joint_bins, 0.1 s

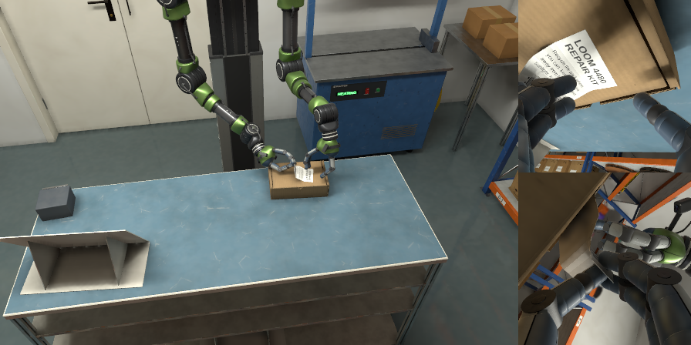R joints -51 -4 67 -90 -26 49, 449 163 918, 60 80 4, -60 41 68, 0, tips 0 -5 144, 12 3 146, -12 2 146. L joints 13 -6 99 1 -59 -137, 500 251 912, 15 -42 -89, 70 68 -21, 53, tips 0 35 145, 12 -34 146, -12 -35 147. Torso joints 778. Base. Camera 1662 -117 2055, -72 8 -69, 14 99 -3

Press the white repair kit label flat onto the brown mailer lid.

130 128 128 127 132 127 0 128 128 128 128 128 128 128 128 128 124 124 130 119 139 134 107 128 128 128 128 128 128 128 128 128 128 128 128 128
